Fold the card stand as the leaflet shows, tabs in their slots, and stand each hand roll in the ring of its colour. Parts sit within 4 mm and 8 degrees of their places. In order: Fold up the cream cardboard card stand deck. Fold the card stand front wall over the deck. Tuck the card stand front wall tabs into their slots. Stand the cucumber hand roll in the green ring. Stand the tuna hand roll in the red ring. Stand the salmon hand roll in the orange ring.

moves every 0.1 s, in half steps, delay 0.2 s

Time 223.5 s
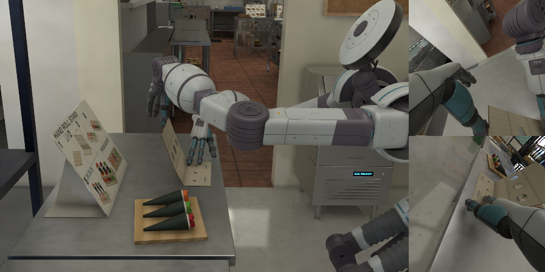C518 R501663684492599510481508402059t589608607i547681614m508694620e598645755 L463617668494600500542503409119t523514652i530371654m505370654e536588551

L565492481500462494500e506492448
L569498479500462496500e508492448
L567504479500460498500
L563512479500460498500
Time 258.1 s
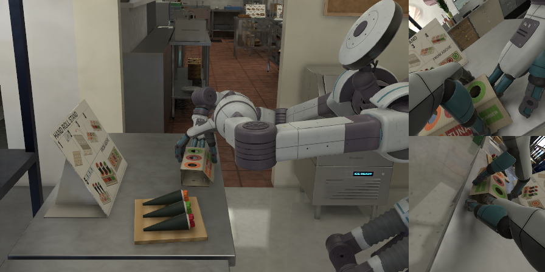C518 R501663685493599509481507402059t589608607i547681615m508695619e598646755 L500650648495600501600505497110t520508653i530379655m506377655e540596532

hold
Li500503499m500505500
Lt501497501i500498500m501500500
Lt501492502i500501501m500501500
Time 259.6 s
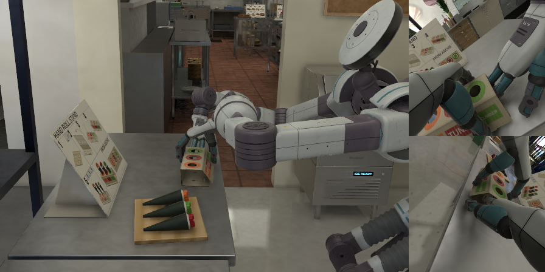C518 R501663685493599509481507402059t589608607i547680615m508695619e598646755 L500651648495600501600505497103t521506653i530382655m506384655e540596532

hold
R502536504531502487500
R510534502529508483500i499499502m501467530 L496506502500500502500m500501500
R516534501527514477500 L494506502500500504500
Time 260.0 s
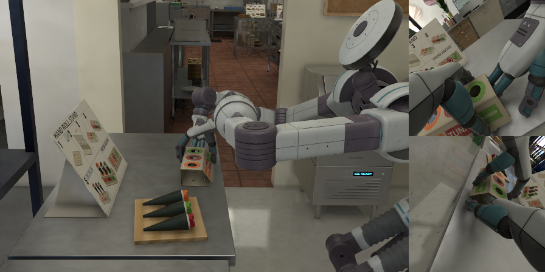C518 R501663685493599509480507402059t589608607i547680615m508695619e598646755 L500651648495600501600505497101t521506653i530384655m506385655e540596532

R516534499527514475500 L492506502500500506500
R514534499527512477500 L490504502500500508500
R514534501527510479500m500467531 L488504501500500508500
R514534501527508479500i500500499 L488502501500500508500
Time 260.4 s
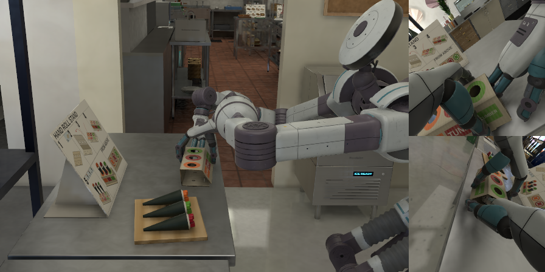C518 R504663684502600507473507404059t589608607i546679617m509695619e598646755 L499651648491600500600509497100t521505653i530384655m506385655e540597532

R512534501527506479500i501501498 L486502501500500508500
R510534500527504479500m499467531 L488502501500500508500
Ri502503496 L490504500
Rm498466532
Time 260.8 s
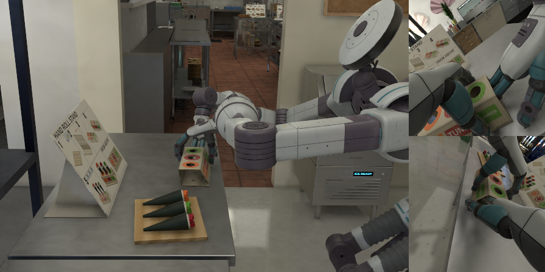C518 R506663683507600506468508406059t589608607i545679617m510696618e599646755 L497650648486599500599514497099t520504653i530385655m506385655e539596532

Ri503503496m497466532
hold
L496506502
Rm497466532
L498506500t501493501i500502500m500502500
Rm497466531 L500506500
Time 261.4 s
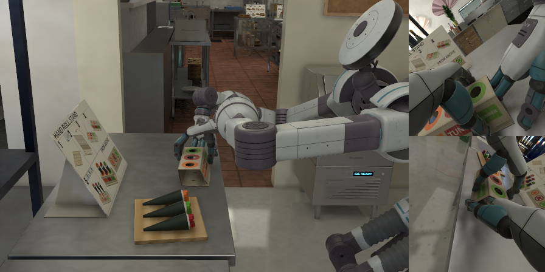C518 R506663683507600506468508406060t589608607i547681614m509696618e599646755 L497650648486599500599514497098t521504653i530385655m506385655e539596532

Ri502500499 L500508500
Rm496466531 L500508500
L500506500
Li500503501
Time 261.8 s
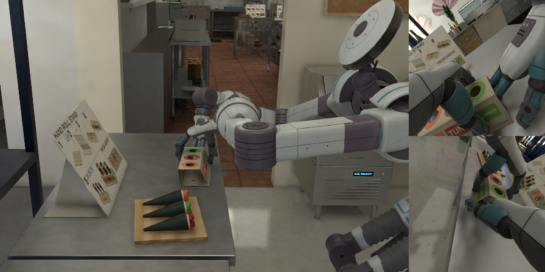C518 R506663683507600506468508406059t589608607i547680616m509696618e599646755 L498650648486599500599514497095t521501654i530385655m506387655e540597532

Lt500494501i500505501m500502500
Ri500503496 L496508502t500493501
Lt500492501i500506501m500502500
Lt501492501i500506501m500502500
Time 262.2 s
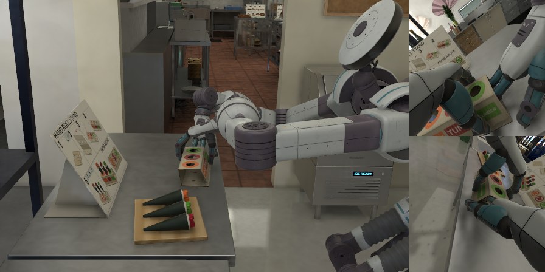C518 R506663683507600506468508405059t589608607i548679616m508696618e599646755 L498650648486599500599514497093t521500654i530385655m506388655e540597532

Lt501492501i500507501m500503500
Ri499502497m498467531 Lt501492500i500507500
Ri499502498 Lt501491500i500508500
Lt501491500i500508500m500504499
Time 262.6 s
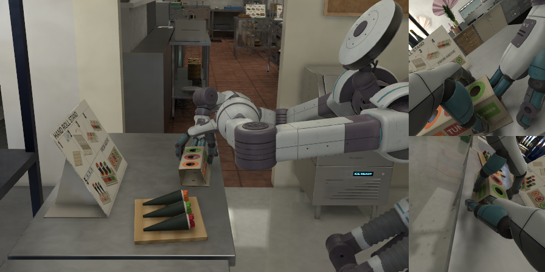C518 R506663683506600506468508405059t589608607i548681614m507695618e599646755 L498650648485599500599515497089t521497654i530387655m506389655e540597532

Lt501489500i500509500m500506499
Ri500499501m498468530 Lt500487500i499510500m500507499
Ri500498502 Li499510500m500507500
Ri500498502 Lt500493500i500506500m500505500
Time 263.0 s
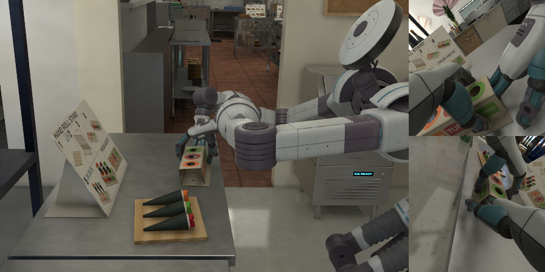C518 R506662683506600506468508405060t589608607i547683612m507695619e599646755 L498650648485599500599515497081t521493654i530392655m506392654e540597532

Lt500497499i500504500m500503500
Lt500500499i500501500m500502500
R500538508529498485500m498469529 L500506502t500502500i500499500m500501500
R494538510530492491500 L502506500t500502500
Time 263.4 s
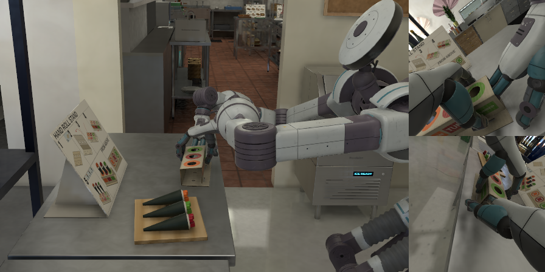C518 R506663683506600506468508405059t589608607i547680615m508695619e599646755 L498650648485599500599515497075t521490654i530394655m506394654e540597532

R487538511532486497500 L504506500t500501500i500499500m500501500
R483540513532484501500 L504508500
R483540513532484499500m499469529 Lt500499500
R487538511532488495500 L500510502i500501500m500503500
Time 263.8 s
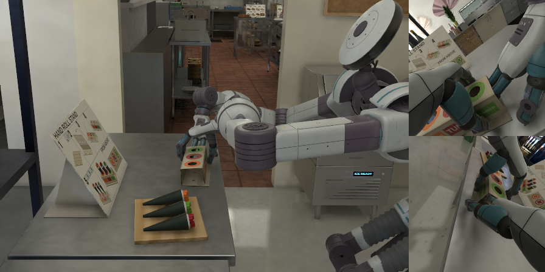C518 R504663684499600509474508404059t589608607i547680615m507695619e599646755 L499650648485599500599515497084t521495653i530391655m506391654e540597532

R492538510530494491500 L498512502t500499500e500498498
Rm500470529 Le500496498
Ri500500501
Rm501470529
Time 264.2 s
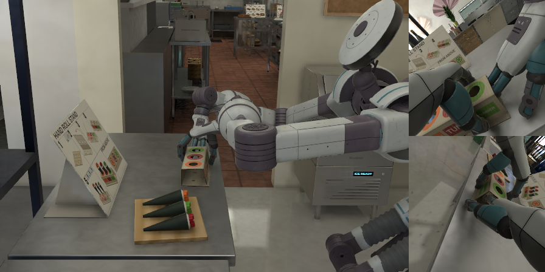C518 R502663684492599510481508402059t589608607i547681614m506695619e598645755 L500651648485599500599515497086t521496653i530390654m506390654e540597532

hold
Ri500499502 L496506502500500500500
Rm501469529 L496508502500500502500i500501500
Lt501495501i500503501m500505500
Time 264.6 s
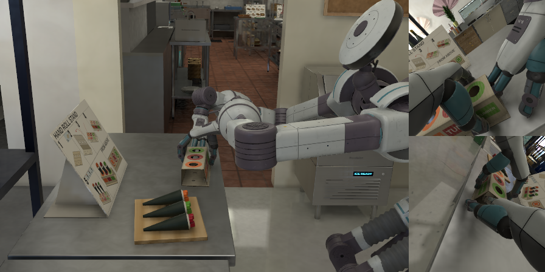C518 R501663685492599510481508402059t589608607i547681614m507695619e598645755 L500651648485599500599515497086t521497653i530390654m506390654e540597532

Rm501469530 L494508502502500502500t501492501i500505501m500506500
R500538506 L494506502502500502500t501490501i500507501
Rm502469529 L494508500500500502500t501489501i500507500m500506500
L492508502500500502500
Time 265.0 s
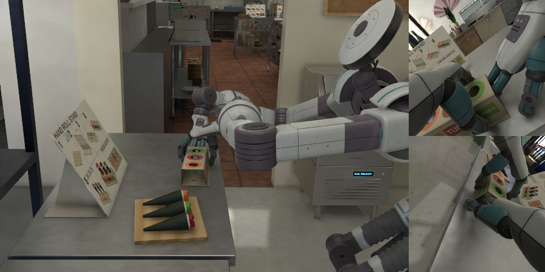C518 R501663684492599510481508402059t589608607i547681615m507695619e598645755 L499652648483599501599517497084t521496653i530391655m506392654e540597531

L492508502500500504500
Ri499499501m502469529 Lt500493500i500505500m500505500
hold
Lm500505499
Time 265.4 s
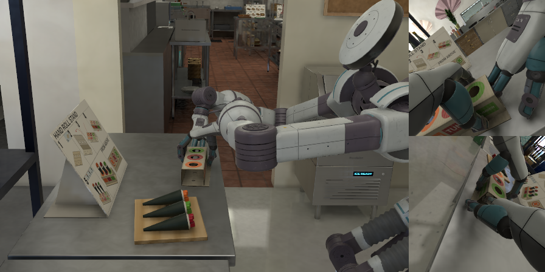C518 R501663684492599510481508402059t589608607i547680615m508694620e598645755 L499652648481598501598519497078t521492654i530394655m506394655e540597531

Rm501469528
hold
Rm501470528 Lt501490500i500507500m500505500
Rm501470528 L496508502500500502500t501488500i500509500m500506500
L496510500500500504500t501486499i500510499m500508499
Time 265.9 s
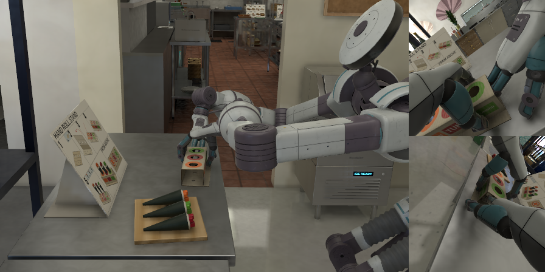C518 R501663684492599509481508402059t589608607i547680615m508694620e598645755 L499652648481598501598519497076t521491654i530395655m506394654e540598531

Lt501487499
L496510502500500502500t501489500i500507500m500507499
Ri500500501 Lt500493500i500505500m500504500
Lt500495500i500503500m500503500
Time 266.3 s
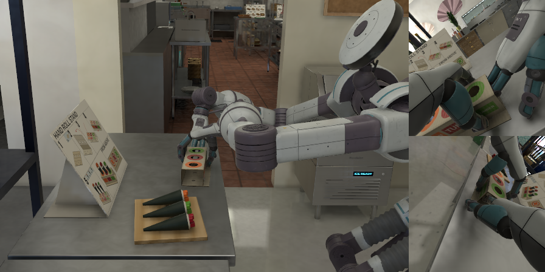C518 R501663684492599509481508402059t589608607i547680615m508695620e598645755 L499652648479598501598521497075t521491653i530395654m506395654e540598531

Lt500497500i500502500m500503500
Lt500498500i500501500m500503500
R502526504524502491500 Lt501495500i500504500m500505499
R500504502510502496500i501500500 Lt501490500i500507500m500506499
R500490504504500500500 Lt501487500i500509500m500507499
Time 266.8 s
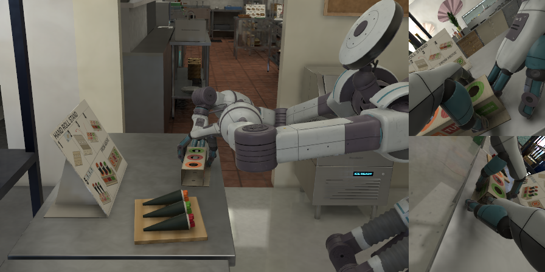C518 R502663684492599509481507402058t589608607i547680615m508694621e599646755 L499652648479598501598521497077t521492653i530395654m506395655e540598531

R501488514506500498500 L498506500t501486500
R503490530i500501499m500482515 Lt501485500i500508500m500507500
R504490552m501488509
R503486570m501495503 Lt501487500i499507500
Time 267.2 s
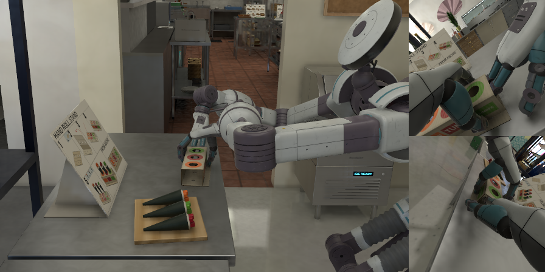C518 R502660687491599505481503402050t589608607i547680616m508677638e600645757 L498653649479598501598521497075t521491653i530396655m506396654e540598531

R505468580m500501499
R505448568500506500500m499509493 Lt500493500i500504500m500504500
R504440542488516503500m499518483e529474529 Lt500499500i501500500m501500500
R503442516478524507500m499517483 Lt501500500i501499500m500499500
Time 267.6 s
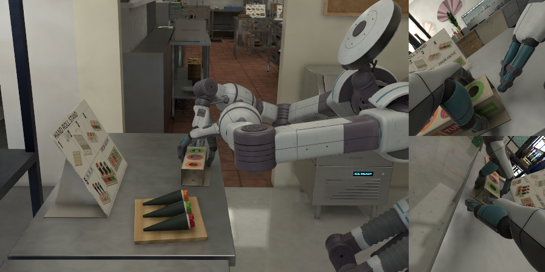C518 R502653701491599507479505402050t589608607i547680616m509677639e604639762 L498653649479598501598521497075t520492653i530397655m506396655e540598531

R502448502474528509500m500512487 Lt500501500i500499500m500499500
R502452498474528509500m500505494 L498498498i500499500m500499500
R502454498472526509500 L498482498t500502500i500499500m500499500
R504452496472526509500 L498456500t500505500i500495500m500495500e498472502
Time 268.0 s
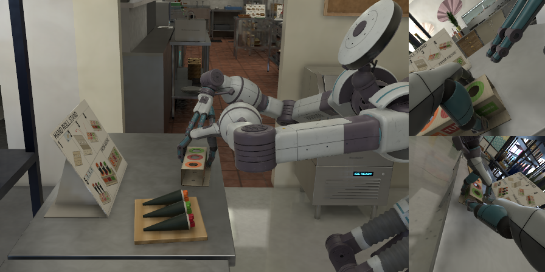C518 R503642702486599492462487408058t589608607i547680616m508694621e612638767 L498652648479598501598521497078t521493653i530395655m506394655e540598531

R506452496472528509500 L500426502t500508500i500491500m500491500e498454502
R506452496472528509500 L498410496498502502500t501495500i499505500m500504500e500446494
R504454496472526509500 L491408480496506502500t501488500i499512500m500511499e505446478
R502464496476522509500 L478428457492514504500i499512500e514452451
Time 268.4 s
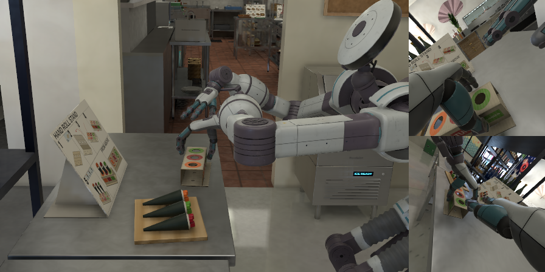C518 R503631701478595476446468422058t589608607i547680616m508694621e620640769 L498639648478598501598522496089t521498653i530389655m506389655e540590531

R500480496 L465460430486524507500t500490500i500505500m500509500e525466421
R500494498 L456486410482532509500t500491500i500504500e536478401
L452502400480534509500t500497500i500505500m500505500e543490394
L450502400482536509500t500497500e551488392
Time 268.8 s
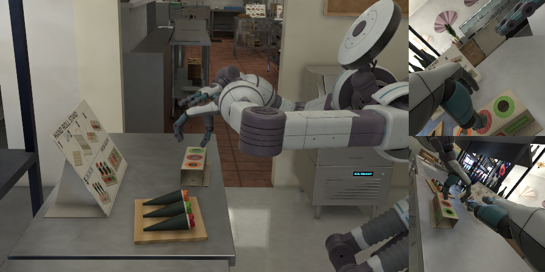C518 R504626700472591468441458432058t589608607i547680616m508694621e625642770 L492629635473596495595525479060t522483653i530402655m506403655e544583517

L452502402482536509500t499500500i500501500m500501500
L454500400482534509500t500493500i500504500m500502500
L454502400482534509500t500499500i500501500m500501500e558494410
L456502400482534509500t500497500i500502500e560490417
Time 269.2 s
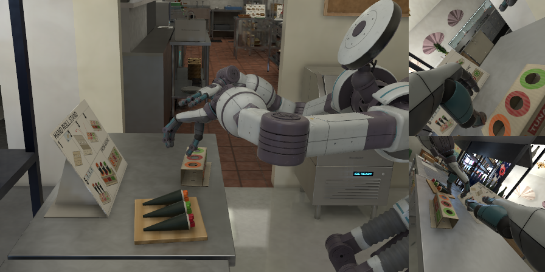C518 R504626700472591468441458431058t589608607i547680616m508694621e625642770 L482629614465593489584526453054t521480653i530406655m506406654e555581496

L466500400482534509500t500501500i500498500m500499500e561490423
L482502401482534509500e568492421
L502500400481536511500e576488421
L526502401482534509500
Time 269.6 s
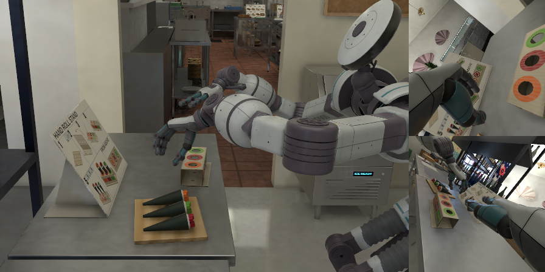C518 R503626700472591468441458431058t589608607i547680616m508694621e625642770 L475629594455588485568523430052t521478653i530406655m506406654e568579480

L550500406482532509500
L572504411482532507500
L584506416482530507500
L582512415484530507500
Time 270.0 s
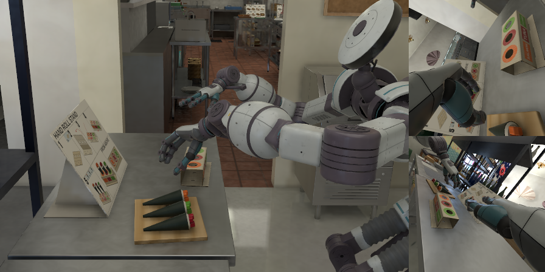C518 R504627700472591468441458431058t589608607i547680616m508694621e625642770 L484629574445582485548516414052t521478653i530406655m506406654e587578464

L570526411482532507500
L548542406480532505500
L526558405480532505500e582516462
L507556422486526505500e559514475
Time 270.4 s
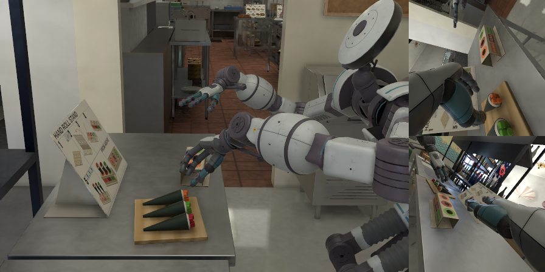C518 R504626700472591468441457431058t589608607i547680616m508694621e625642770 L498634556437577488526506404053t521478653i530406655m506405654e610581451

L500532458492514502500
L499510488
hold
hold
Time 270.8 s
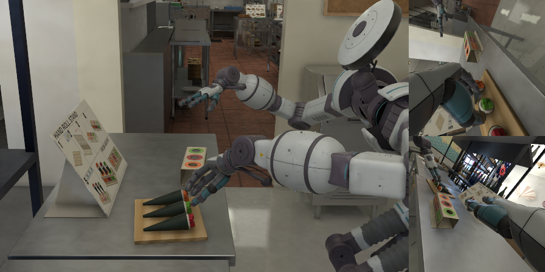C518 R504626700472591468441458431058t589608607i547680616m508694621e625642770 L499641546434574491514500401053t521478653i530406655m506405654e618583448

L500500500500500500500
L498502500
L486516497500504500500
L468532495500510500500
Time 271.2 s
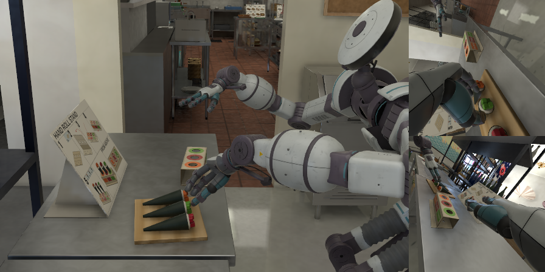C518 R504626700472591468441458431058t589608607i547680616m508694621e625642770 L499641546434574491514500401053t521478653i530406655m506405654e617583448

L460542492500510500500
L460540494500508500500
L468534497500506500500
L474526499
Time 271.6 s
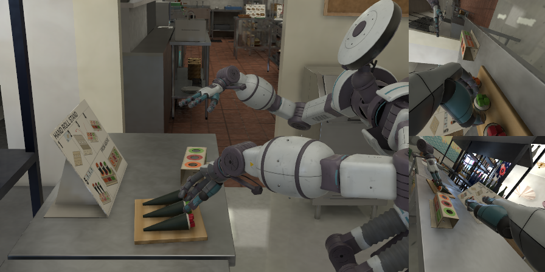C518 R503627700472591469441458431058t589608607i547680616m508694621e625642770 L492648545434575495508500400053t521478653i530406655m506405654e612584450

L486518499
hold
hold
Lt500498500i501502500m500501500
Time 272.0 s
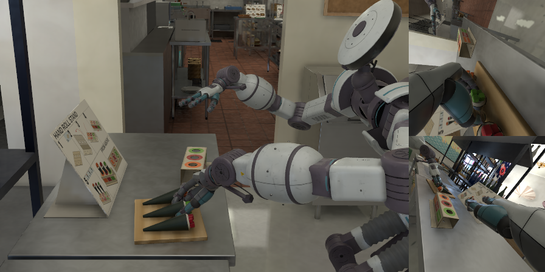C518 R504626700472591468441458431058t589608607i547680616m508694621e625642770 L489652545433574496506500400052t521478653i529406655m506406654e609585451

Lt500495500i501505500m500505500
hold
Lt500495500i500505500m500505500
Lt500496500i500506500m500505500
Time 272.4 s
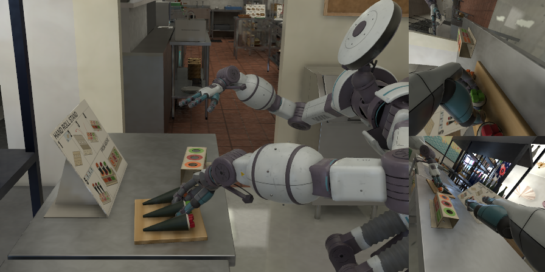C518 R504626700472591468441458431058t589608607i547680616m508694621e625642770 L489652545433574496506500400046t521475653i530408655m506409654e609585451

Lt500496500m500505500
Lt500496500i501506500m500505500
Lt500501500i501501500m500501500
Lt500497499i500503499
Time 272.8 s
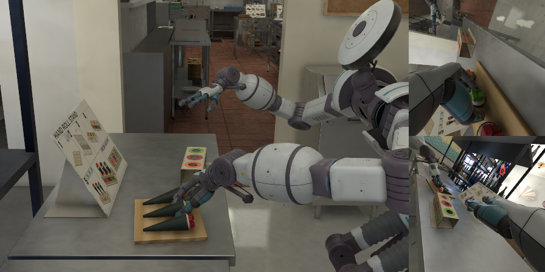C518 R504626700472591468441458431058t589608607i547680616m508694621e625642770 L489651545433574496507501400039t522472654i530412655m506415655e609585451

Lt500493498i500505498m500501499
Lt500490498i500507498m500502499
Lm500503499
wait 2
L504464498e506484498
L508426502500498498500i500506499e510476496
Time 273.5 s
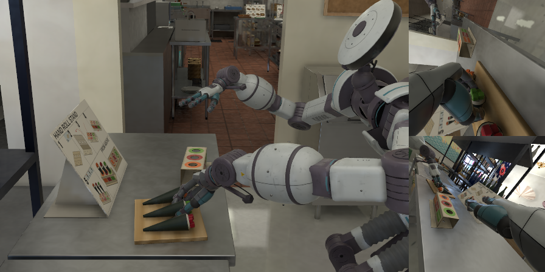C518 R504626700472591468441458431058t589608607i547680616m508694621e625642770 L489652545433574496507500400036t522470653i529413654m506415654e609585451

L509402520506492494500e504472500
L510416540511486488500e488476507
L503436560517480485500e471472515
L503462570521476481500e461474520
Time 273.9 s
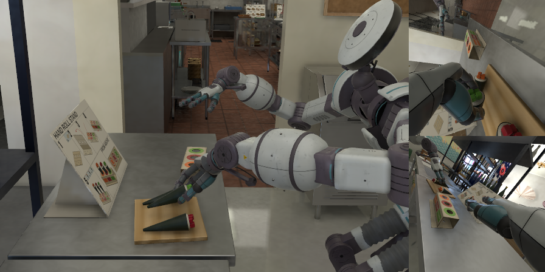C518 R504626700472591468441458431058t589608607i547680616m508694621e625642770 L491636549436577496512504401034t521469653i529415654m506415654e610580451

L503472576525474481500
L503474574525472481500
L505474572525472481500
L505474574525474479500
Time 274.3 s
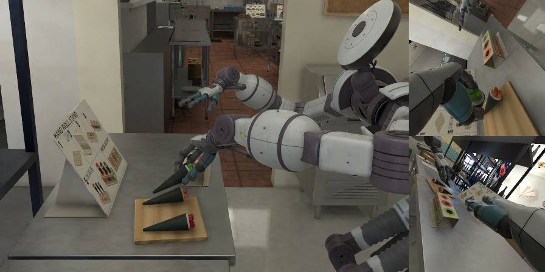C518 R503627700472591469441458431058t589608607i547680616m508694621e625642770 L491629564448585498531517406034t522469653i529415654m506415654e601576456

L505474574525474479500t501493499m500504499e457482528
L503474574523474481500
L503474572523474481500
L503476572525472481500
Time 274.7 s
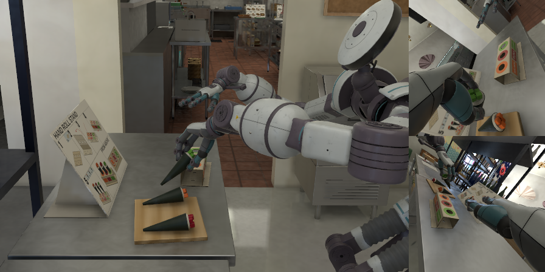C518 R503627700472591469441458431058t589608607i547680616m508694621e625642770 L493624579461592505551526418034t522469653i529415654m506416654e592572462

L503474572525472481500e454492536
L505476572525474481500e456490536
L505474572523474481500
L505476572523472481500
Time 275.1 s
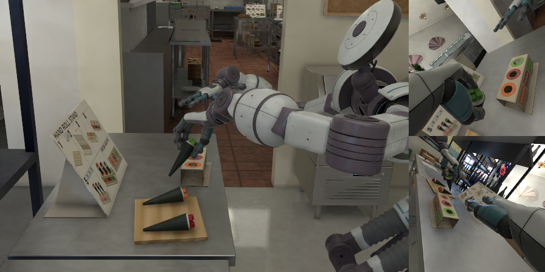C518 R503626700472591469441458431058t589608607i547680616m508694621e625642770 L493619595473595515570530435034t522469653i529415654m506416654e582571469

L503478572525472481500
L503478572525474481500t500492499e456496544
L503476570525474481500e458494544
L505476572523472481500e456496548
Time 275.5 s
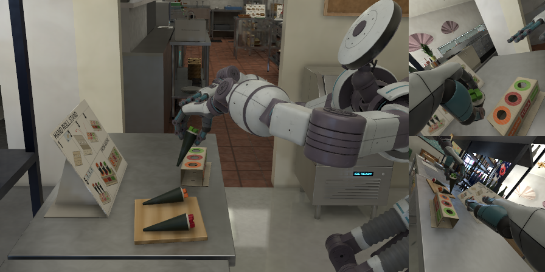C518 R503627700472591469441458431058t589608607i547680616m508694621e625641770 L494614610482595527585529455034t522469653i529415654m506416654e572570477

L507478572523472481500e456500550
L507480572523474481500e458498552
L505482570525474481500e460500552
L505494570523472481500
